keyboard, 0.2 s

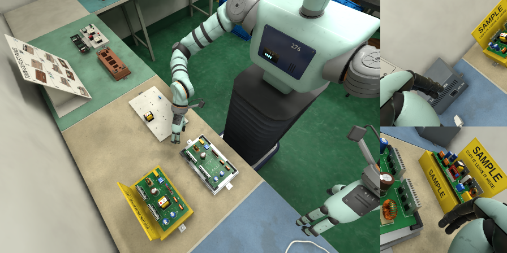R -86 679 334, 1 100 -5, -37 -4 -93, 48, tips 13 9 104, 18 69 105, 3 70 105. L 235 421 32, 0 100 0, 78 0 63, 81, tips 13 10 103, 18 -89 104, 3 -90 105. Base. Camera 767, -6 87 48, 100 7 0

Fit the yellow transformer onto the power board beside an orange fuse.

R> a35 w29 e6
